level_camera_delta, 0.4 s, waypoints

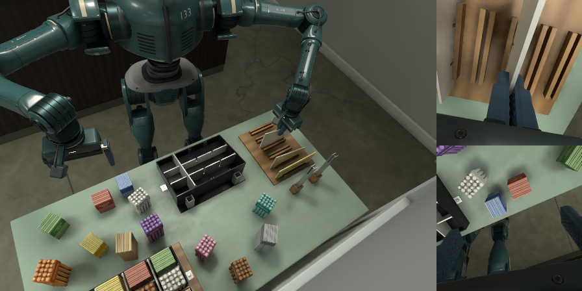R -270 633 328, 0 100 0, -95 0 -32, 110. L 338 847 636, 0 100 -1, -52 1 86, 3. Base. Camera 957, 9 83 54, 99 -10 0

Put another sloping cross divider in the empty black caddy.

R500500500 L462442483501479500497 B500500500
